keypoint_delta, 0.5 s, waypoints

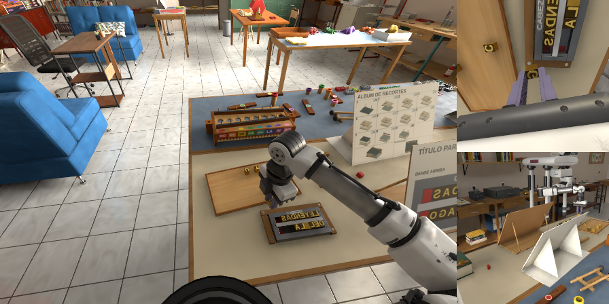R 132 515 328, 0 100 2, 39 2 -92, 20. Base. Head -8 43. Camera 612, 0 69 73, 100 0 0

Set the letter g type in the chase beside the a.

R561520445513501481488500515 B500500500
